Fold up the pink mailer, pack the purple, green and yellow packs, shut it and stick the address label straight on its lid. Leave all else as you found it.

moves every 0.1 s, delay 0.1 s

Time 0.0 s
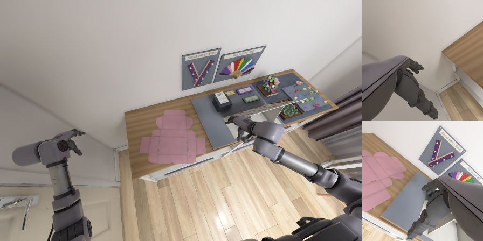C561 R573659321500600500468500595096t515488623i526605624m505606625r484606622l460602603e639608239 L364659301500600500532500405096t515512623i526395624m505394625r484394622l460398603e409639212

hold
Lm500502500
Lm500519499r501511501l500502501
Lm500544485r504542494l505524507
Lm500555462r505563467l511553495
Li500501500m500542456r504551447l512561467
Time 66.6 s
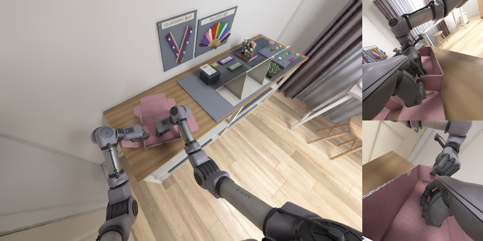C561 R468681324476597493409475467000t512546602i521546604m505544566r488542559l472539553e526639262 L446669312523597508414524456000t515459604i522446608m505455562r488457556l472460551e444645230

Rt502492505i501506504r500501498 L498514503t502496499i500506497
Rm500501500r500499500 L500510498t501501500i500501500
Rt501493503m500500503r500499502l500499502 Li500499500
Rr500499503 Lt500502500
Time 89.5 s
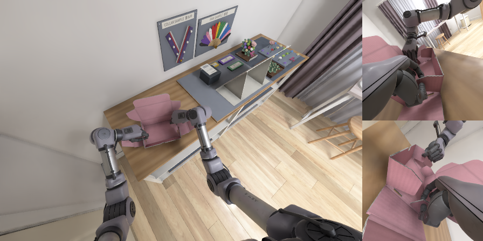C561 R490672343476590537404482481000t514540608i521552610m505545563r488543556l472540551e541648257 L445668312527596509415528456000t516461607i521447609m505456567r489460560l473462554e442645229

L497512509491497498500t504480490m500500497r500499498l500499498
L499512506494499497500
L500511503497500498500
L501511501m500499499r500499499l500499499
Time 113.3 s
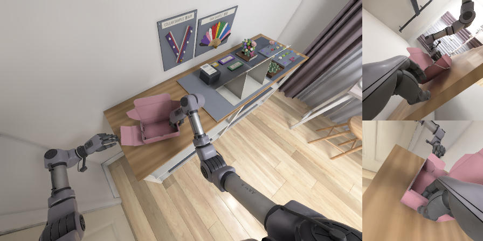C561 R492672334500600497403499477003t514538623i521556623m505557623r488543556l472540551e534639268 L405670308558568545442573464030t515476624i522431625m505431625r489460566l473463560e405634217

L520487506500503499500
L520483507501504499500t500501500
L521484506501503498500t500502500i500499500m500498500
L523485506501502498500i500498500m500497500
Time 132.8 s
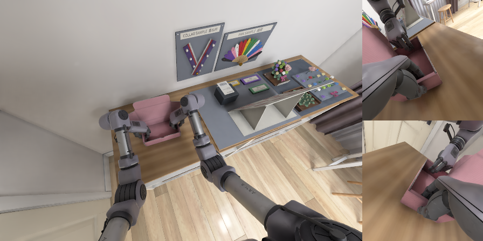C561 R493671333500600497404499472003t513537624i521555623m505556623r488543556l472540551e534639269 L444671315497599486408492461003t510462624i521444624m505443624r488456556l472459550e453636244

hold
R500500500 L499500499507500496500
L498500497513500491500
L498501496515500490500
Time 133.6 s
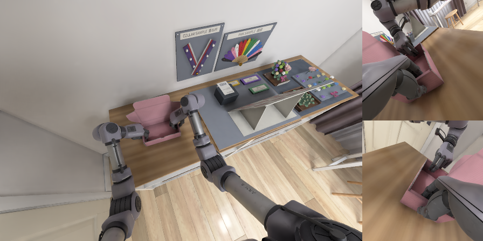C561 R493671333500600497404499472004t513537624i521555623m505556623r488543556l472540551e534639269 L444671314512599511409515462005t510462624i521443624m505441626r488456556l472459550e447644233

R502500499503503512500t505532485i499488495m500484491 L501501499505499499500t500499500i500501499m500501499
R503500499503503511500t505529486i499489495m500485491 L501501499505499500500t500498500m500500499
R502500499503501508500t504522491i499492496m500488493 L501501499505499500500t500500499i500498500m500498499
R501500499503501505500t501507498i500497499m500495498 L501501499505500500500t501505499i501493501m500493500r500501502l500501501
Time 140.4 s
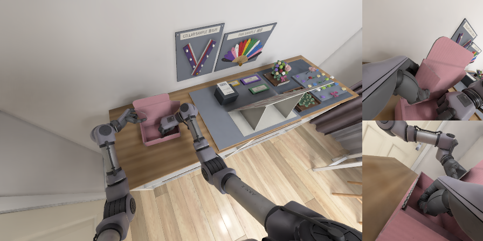C561 R472677325463592485413460471000t515550621i521555626m505549622r488543556l472540551e535641266 L446649338586547520522500403023t515471624i522433625m505433624r489460563l473462557e442644231

Lt500496499i500502500m500502500
L501501500t500494499i500503500m500503500
Lt501493498i500504499r500500499l500499499
Lt501492498i500505499m500503499
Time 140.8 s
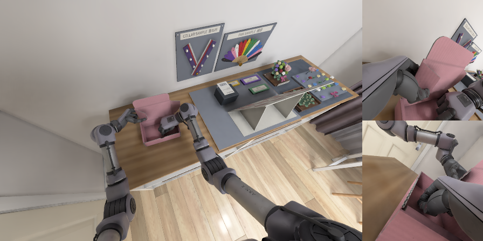C561 R472677325463592485413460471000t515550621i521555626m505549622r488543556l472540551e535641266 L446649338586547520522500403019t515469624i522435625m505436624r489460563l473462557e442644231

L500501500t501492498i500505499m500504499r500499498
Lt500492498i500505499l500500499
L500500500t500492498i500505499m500504499
L500500500t500491498i500506499m500504499
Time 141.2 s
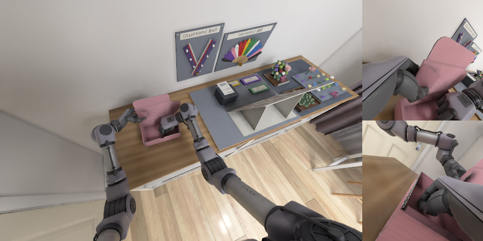C561 R472677325463592485413460471000t515550621i521555626m505549622r488543556l472540551e535641266 L446649338586547520522500403011t515464623i522438624m505439624r488459561l473462555e442644231

Li500506498m500505498r500500499
Lt501491497i499507498m500505498l500500499
Lt501491497i499507498m500506498
Lt501490496r500500499
Lt501489496i499508498m500506498l500499499
L498500498t501487495i499508497r500499498
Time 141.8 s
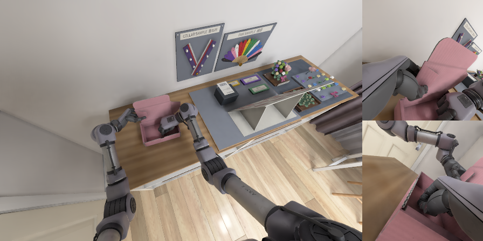C561 R472677325463592485413460471000t515550621i521555626m505549622r488543556l472540551e535641266 L446649338586547520522500403004t515461622i521441624m505442623r488459560l473462554e443644231

L496500497t502485495i499509497m500507497l500499498
L494501497t501488496i499507498m500505498r500499498
L493501497t501491497i500506498r500499498l500499498
L494500497t500494498i500505499m500503499
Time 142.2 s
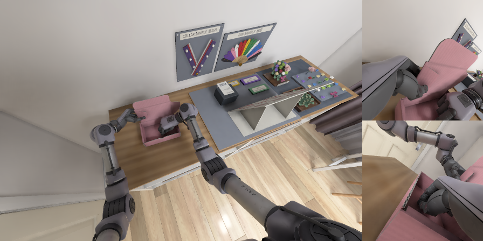C561 R472677325462592485413460471000t515550621i521555626m505549622r488543556l472540551e534641266 L445649338586547520522500403003t515460623i521442625m505442624r488458557l472460552e442644231

Lt500498499i500503499m500502500
Lt499500500i500502499m500501500
Lt499502500i500501499m500499500
Lt500502501r500501502l500501502
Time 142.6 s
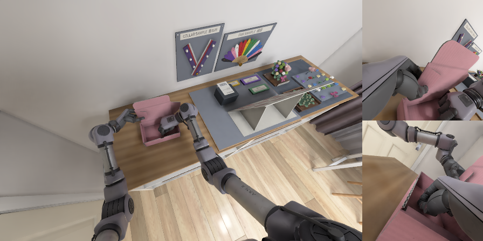C561 R472677325463592485413460471000t515550621i521555626m505549622r488543556l472540551e534641266 L444649337586547520522500403005t515462623i521442625m505442624r488457556l472460551e441644231

Lt500501500i500500501
L499501498t500499500i500501500r500500501l500500501
L497501498i500500499r500499499l500499499
L496501497t500498499i500500499l500499498
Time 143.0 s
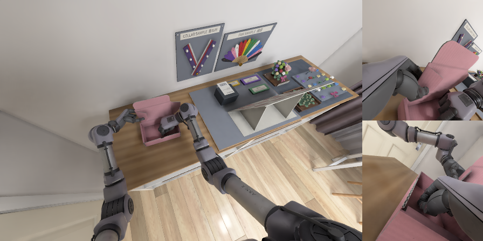C561 R472677325463592485413460471000t515550621i521555626m505549622r488543556l472540551e535641266 L444649337586547520522500403010t515465624i522440625m505441624r488458558l472460553e441644230

L495501497
L490500495t500498499r500500499
L484500493t500499499i500499500m500499500
L476499490t500503500i500496500m500495500
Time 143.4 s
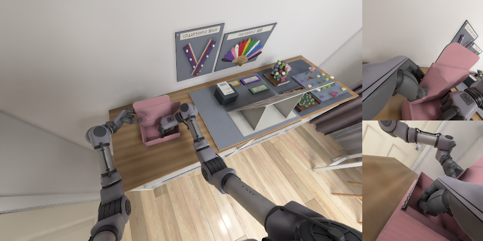C561 R472677325463592485413460471000t515550621i521555626m505549622r488543556l472540551e535640266 L440648336586547520522500403011t514466624i522439625m505440625r488457556l472460551e438644229

L469498487t500503500i500497500m500497500r500502504l500502503
R502507497 L476498484502504503500t500505500i500496500m500495500l500502504
R502498497 L491500482506510507500t500503501m500498501r500501505l501502505
R503481498 L501501481508513509500t500504501i500497501m500497501r500501505l500501505
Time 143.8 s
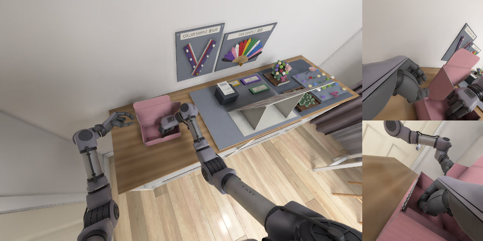C561 R472677325463592485413460471000t515550621i521555626m505548623r488543556l472540551e535641266 L430648330585550518518503402018t514469623i522435625m505436625r488459560l473461554e428643225

R502461500 L502501480508513510500i500500501m500499501r500501505
R507454503499501499500t504523487i498480491m500489493r500500501l500499501 L501499481508513510500r500501504l500500503
R516458504498504498500t502510496i499488495m500496498r500499505l500499504 L501500481509514511500t501499500i500501500m500501500
R524472505496506498500t500493502i500499499m500506502r500498508l501498506 L503500482509514510500i500501500
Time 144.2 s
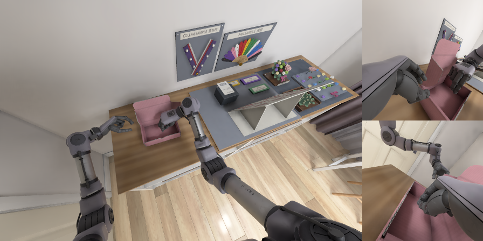C561 R475661326464592485412462473000t515549621i521555626m505547623r488543556l472540552e534640267 L430648321579561508497517402023t514472624i522434626m505434626r489460565l473462559e424643222

R528485506496506498500t500490503i500502500r500499507 L503501482508514510500i500502500
R530492507495507498500t499490502i500501499m500507501r500499505l500499504 L503500481508514510500t500498500m500502500
R530494507495508497500t499493502i500499499m500503501r500499503l500499503 L503499481508514510500t500493499i500504499m500504499r500500499l500500499
R530495507495508497500t500495500i500502499m500504500 L504500482509514510500t500499500i500502500m500502500r500500501l500501500
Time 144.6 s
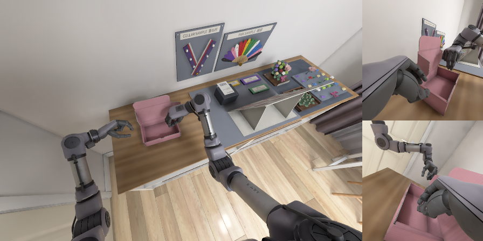C561 R487654328466592483408463485000t515540624i521556626m505554625r489541565l473538558e543642269 L431649313569572501473527407019t515470624i522436626m505436626r489460566l473462559e421643219

R530494507496507498500t500499500i500501500m500501500 L505500483510514509500t500496499i500503499m500503499r500500501
R526493508494509497500t500496500i500504500m500505500 L508500486511513508500t500502500i500499500m500500501r500500501l500500501
R519492509491511496500t500498500i500501500m500502500 L510501490512513507500t500499500i500501500m500501500
R515490510489512496500t500495500i500504500m500505500 L513501494512513506500t501491498i500505499m500505498r500500498l500499499
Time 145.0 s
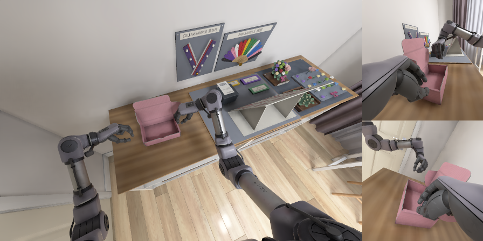C561 R498651331468593480406467498004t515537624i521557625m505556625r489540566l473537559e555643271 L433649306560580500454534418013t515467624i522439625m505438625r489460566l473463559e420644216

R515490511489513496500t500499500i500501500m500501500 L516501497512513506500t500500501i500501501m500502500r500500499l500499500
R516491512489514496500t500496500i500504500m500504500 L519502500512513507500t500501500i500499500r500500501l500501500
R514492512488514497500t500499500i500501500m500501500 L520502502512513506500t500495498i500503499m500503499r500500499l500500499
R512493514488513498500t500495500i500504500m500504500 L521501504513513505500t500500501i500502500m500501500r500500501l500501500
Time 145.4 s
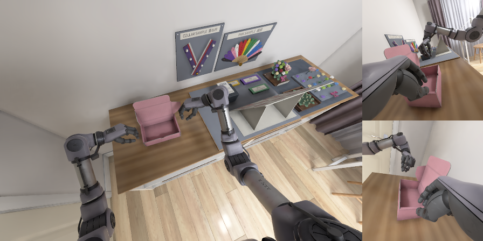C561 R505647336468590470406475524013t515533624i522561625m505561625r489540566l473537559e561641274 L440650305551586505434543439010t515465624i522440625m505440625r489460566l473462559e425645218

R510495515488513499500t500499500i500501500m500501500 L522502504513513505500t500496499i500503499m500503499r500500499
R509497516488514500500t500496500i500504500m500504500 L526504506514512504500t499505502i500498501m500498501r500500501l500500501
R507499516489513501500t500499500i500501500m500501500 L529506508514512503500t500500501i500501501m500502501
R504500517489513502500t500496500i500504500m500504500 L535509513512511502500t500499501i500502501m500503501
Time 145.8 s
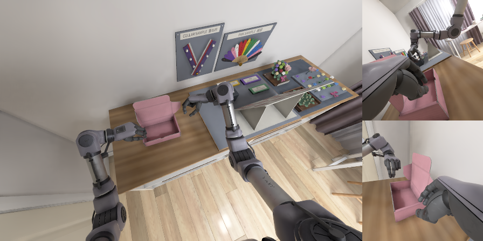C561 R509644342462584461413482546019t515530624i522564625m505564625r489540566l473537559e565638278 L451651308547587514421548462006t515463624i521442625m505442625r489460566l473463559e434646223

R502501518489513503500t500499500i500501500m500501500 L541512519509509502500t500495500i500505500m500505500
R502502519489513504500t500496500i500504500m500504500 L539519522506506501500t500495500i499506500m500506500
R501504519489514504500t500499500i500501500m500501500 L532526522504505501500t500495500i500505500
R499505519490514505500t500496500i500504500m500504500 L519521514t501492497i500505498m500504498r500500499l500500499
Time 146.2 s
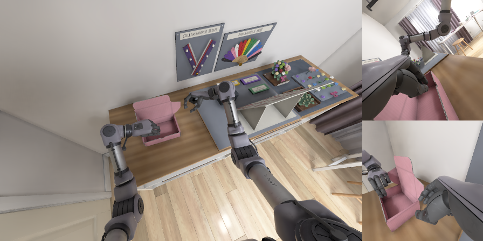C561 R510644350450574455425488565025t515527624i522567625m505567625r489540566l473537559e567636280 L467658316547586519416550478000t515459624i521446626m505448626r489460566l473462560e450645231

R498505519490513506500t500499500i500501500m500501500 L507509506t502479491i499512495m500510494r500500497l500500498
R498505518490513506500t500496500i500504500m500504500 L500502501501500500500l500500497
R498506519490514506500t500499500i500501500m500501500 Lt501490496i499507497m500505498r500500497
R497506519491514507500t500496500i500504500m500504500 Lt501498500i500503499m500501501r500500497l500500498
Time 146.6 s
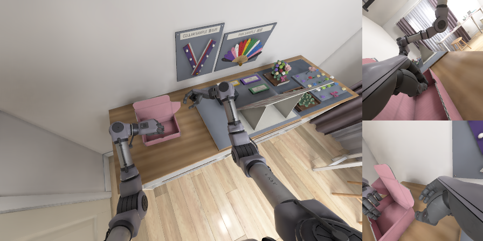C561 R508646358435562456440494580031t515524624i523570625m505570625r489540566l473537559e568634282 L470662319547586520416550481000t515456623i521448626m505451624r489460563l473462557e454643234

R496505518492514508500t500499500i500501500m500501500 Lm500500501r500500497l500500498
R488505516493512507500t500495500i500504500m500504500 Lr500500497l500500498
R479507515494510506500i500503500 Lt500497498i500503499r500499498l500499498
R481504511497507504500 Lm500501499r500499500l500499499
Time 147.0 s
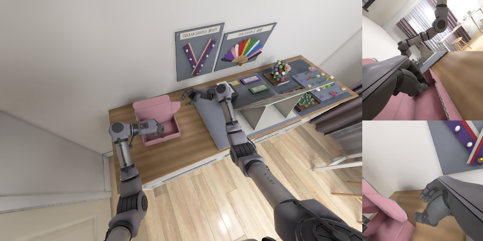C561 R505648366423551462455499589035t515522624i523572625m505572625r489540566l473537559e566634282 L470662319547586520416550481000t515458624i521447626m505450625r489460560l473462555e454644234

Lt500497499l500499500
Ll500500501
hold
hold
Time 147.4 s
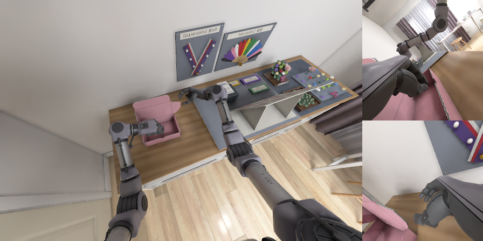C561 R501649368419547465461500592041t515519624i523575625m505575625r489540566l473537559e562634282 L470662319547586520416550481000t515458624i521448626m505450625r488459560l473461554e454644234

R499501500
hold
R500500500 L499499500
hold
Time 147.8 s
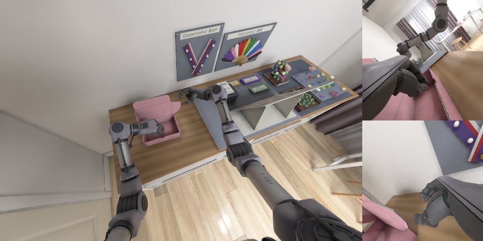C561 R500649368419547465461500592041t515519624i523575625m505575625r489540566l473537559e562634282 L470662319547586520416550481000t515458624i521448626m505450625r488459560l473462555e454644234

hold
hold
L501508500
L501516500
L501520500500499500500
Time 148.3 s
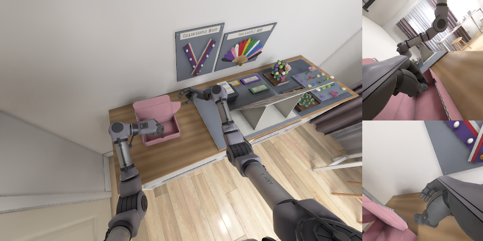C561 R500649368419547465461500592041t515519624i523575625m505575625r489540566l473537559e562634282 L470663319547586520416550481000t515458624i521448626m505450625r488459560l473462555e454644234

L500521500
L499522500
L499522500
L500517500
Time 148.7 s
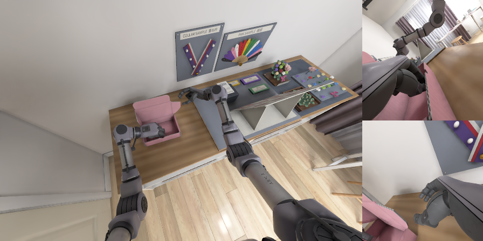C561 R500649368419547465461500592041t515519624i523575625m505575625r489540566l473537559e562634282 L470672319547586520416550480000t515458624i521448626m505450625r488459560l473462555e453644233

R498500499 L500513500
R489500496 L500513500t501493497i499506498m500505498r500500501
R480500492 L502516499t502481490i499515494m500512493
R484500486 Lt504473482i498523489m500518488r500500499l500499499
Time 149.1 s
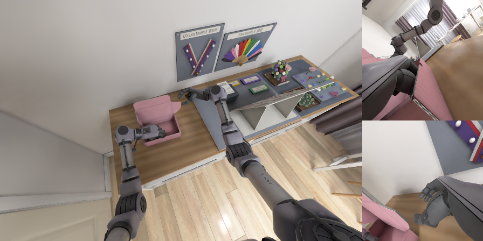C561 R498649368419547465461500592041t515519624i523575625m505575625r489540566l473537559e561635281 L470677320547586521416551480000t515451622i521444627m505449626r488459560l473462555e453644233

R494501480 L502513497t503478487i498520491m500516491r500499497l500499498
R501501476 Lt503483492i499517493m500514494
R500501472 Lt502488495i499514495m500510497
R495500472 Lt502493498i499511496m500507498r500500501
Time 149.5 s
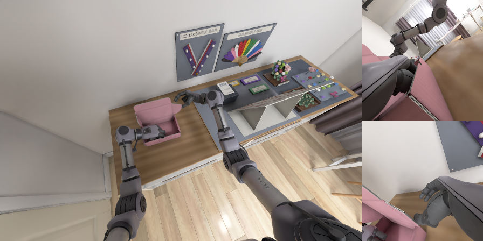C561 R494649360419547466461500592040t514519624i523575625m505575625r489540566l473537559e559640275 L470677320548585521416551481000t515450621i521445626m505449624r488458558l472461553e452644233

R488500474t501496501 Lt501499500i499509497m500505499r500501502l500501501
R480500478 Lt501501501i499509497m500504500r500501503l500501502
R475500483i500499500
R475501490t503495501 Lr500501502l500500502
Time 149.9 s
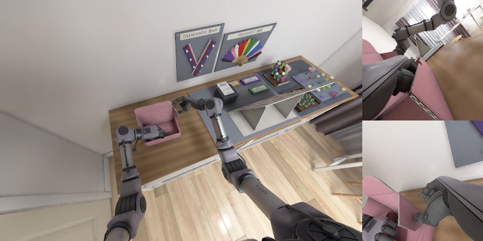C561 R490649350419547466461500592038t513521624i523575625m505575625r489540566l473537559e557646266 L470677320547585521416551481000t515450621i521444627m505449624r488459560l473461554e452644233

R478500496t502501500m500499500
R484500498t501502500m500500501 L501513496
R489500499t501509499i500497500m500497500r500500499l500500499
R494501499r500500498l500501498
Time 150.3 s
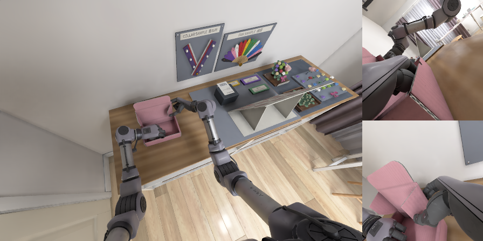C561 R481649348419547465461500592041t515518625i523574625m505574625r489540566l473537559e549646264 L470677320548585522416551481000t515450621i521443627m505449625r489460562l473461556e452644233

R497501499t500508499i500497500m500497499
R499501500t500506499i500497499m500497499r500500498
R499500500t500505499i500497499m500497499l500500499
R499500500
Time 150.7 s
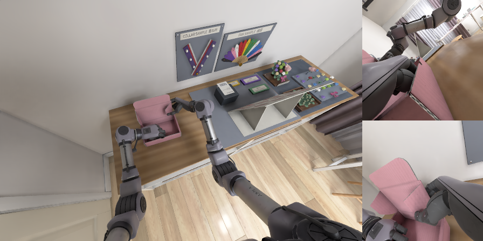C561 R479649348419547465461500592031t515525624i523571625m505571625r489540564l473538558e547645264 L470677320548585522416551481000t515450621i521443627m505449625r489460562l473461556e452644233

R499501500t500504499
Ri500499500m500499500
hold
Rt500503500
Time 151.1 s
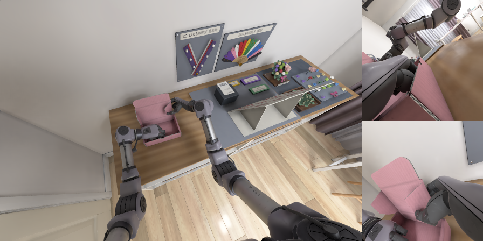C561 R479649348419547465461500592026t515527623i522569624m505569624r489540563l473538557e547645265 L470677320548585522416551481000t515450621i521443627m505449625r489460562l473461556e452644233

R500501499i500499500m500499500
Rt500503500
Rt500504499i500498500m500499500
Rm500499500
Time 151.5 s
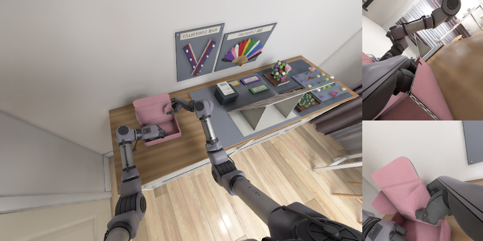C561 R479649349419547465461500592024t516528623i522567624m505568624r489540563l473538557e547645265 L470677320548585522416551481000t515450621i521443627m505449625r489460562l473461556e452644233

Rm500499500
Rt500504499m500498500
R500500499t500505499i500498500r500501499l500500499
R499500500t500506499i500497500m500498500
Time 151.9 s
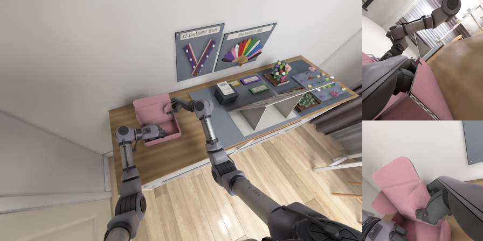C561 R479649349419547465461500592022t516529623i522566624m505567624r489540563l473538557e546645265 L470677320548585522416551481000t515450621i521443627m505449625r489460562l473461556e452644233

Rt500507499i500496500m500498500r500501498
R500501500t501508498i500496499m500497499l500500499
Rt501509498i500495499m500496499
Rt501509498i500494499m500496499r500500499l500501499
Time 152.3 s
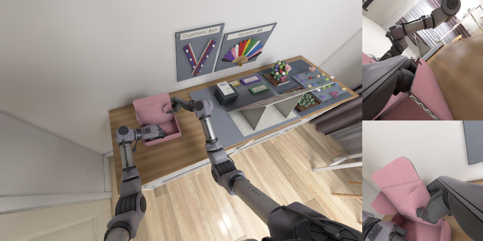C561 R478649349419547465461500592016t515533623i522564625m505564624r488541561l473538556e546645265 L470677320548585522416551481000t515450621i521443627m505449625r489460562l473461556e452644233

Rt501509498i500494499
Rt501509497i499493498m500496499
Rt501509497i499493498m500495499r500500499l500500499
Rt500509497i499492498m500495499
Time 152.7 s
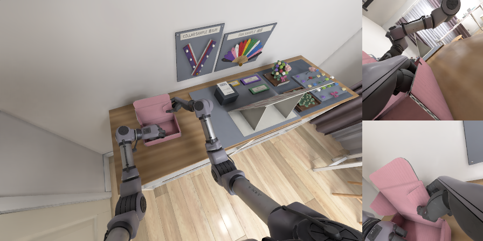C561 R478649349419547465461500592006t516539622i522561624m505560623r488541560l473539555e546645265 L470677320548585522416551481000t515450621i521443627m505449625r489460562l473461556e452644233

R503501499t500510497i499492498m500495499
R505501500t501512496i499492497m500495498
R506501500t501514495i499490497m500494498r500501498l500501499
R508501500t501511496i499492497m500495498
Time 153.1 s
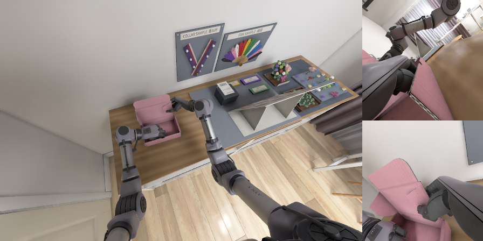C561 R478649349419547465461500592003t516540622i522559624m505558623r488541559l473539554e547645265 L470677320548585522416551481000t515450621i521443627m505449625r489460562l473461556e453644233

R509501501t500503498i500497499m500498499r500500499l500500499
R509501501t500500499i500499500m500499500r500499501l500499501
R509501500t500499500i500501500m500501500r500499502
R509501500t500501500i500500499m500501500
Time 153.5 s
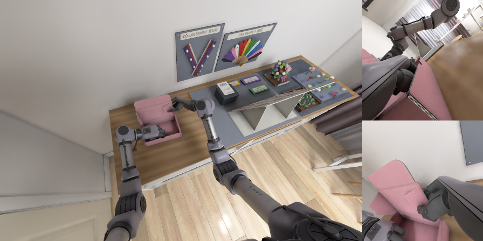C561 R481649350419547465461500592004t516539622i522559624m505558624r488542558l473539553e549645266 L470677320547585522416551481000t515450621i521443627m505448625r489460562l473461556e452644233

R513500502t500501500i500500499
R519499503t500501499i500501499m500501499
R529499506t500498499i500504500m500505499
R534499505500500499500t500497500i500503501m500503500r500500501l500500501 L502511496
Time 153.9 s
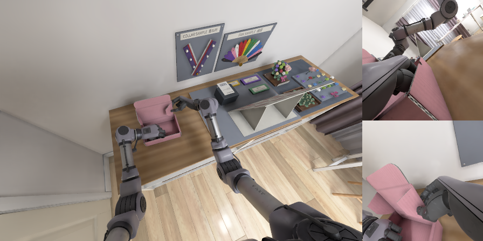C561 R486648351419547466461500592008t516537623i522561624m505560624r488541560l473539554e553645267 L470677320547585522416551481000t515450621i521443627m505448625r489460562l473461556e452644233

R532499495502500494500t500493501i500505501m500505501r500500502l500500502 L502503496
R528500484505500488500t500493502i500504501m500504502r500499504l500499503 L502492495
R525501479506500486500t499490502i501507501m500507502r500499504l500499503 L501473495r500500501l500501501
R524501480506499485500t499495501i500502500m500503501r500499504l500499503 L500456495t500497499m500503498
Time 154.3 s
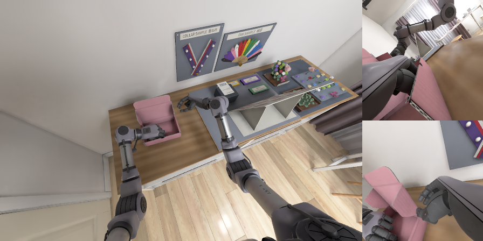C561 R500648350423555468461500592019t516532623i522566625m505565624r489541562l473538556e564646266 L470676319547586520416551480000t515453623i521445627m505450625r489460562l473461556e453644232

R524500482506499485500t500494500i500504500m500505500 L500455487499499499500m500503498
R526501481506500485500t500498500i500501500m500501500 L499462475498498497500t501495498i499509497
R529504479506500485500t500495500i500504500m500504500l500500501 L499476461497498495500t501494498i499510497m500504498r500500499l500499499
R532506480506500485500t500497500i500502500m500502500 L499486453497497494500t501493497i499510496m500505497
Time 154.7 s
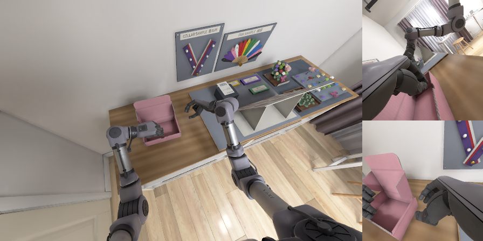C561 R512649342438574474461500592031t515525624i523570625m505571625r489540566l473537559e570649260 L470658313548586520417551478000t515453623i521445626m505451625r489460563l473462557e454647229

R537508481506501484500t500495500i500505500m500505500 L500491449497496493500t501496499i499509497m500503498r500500497l500500498
R540510482505502484500t500498500i500502500m500502500 L500493449497496493500t500502500i500505498m500499500r500499498l500500498
R541511484505502485500t500495500i500505500m500504500 L499493449497496493500
R542513486505501486500t500498500i500502500m500501500 L499494452498497493500r500499500l500499500
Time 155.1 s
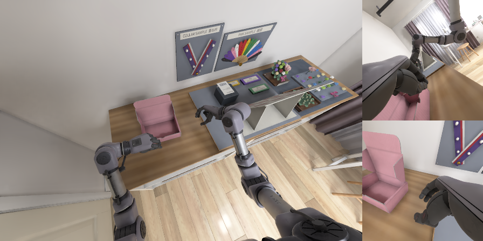C561 R528652334457588483463500593039t515520624i523575625m505575625r489540566l473537560e581650252 L470652292554582520423557471000t515454623i521445627m505451625r489459560l473462555e452655209

R542513486505501486500t500495500i500505500m500505500 L499497470
R542513486505502485500t500498500i500501500m500502500 L500499490499500498500i500504499
R542512488505502485500t500495500i500504500m500505500
R543513486505502486500t500498500i500501500m500501500 Lt499501500
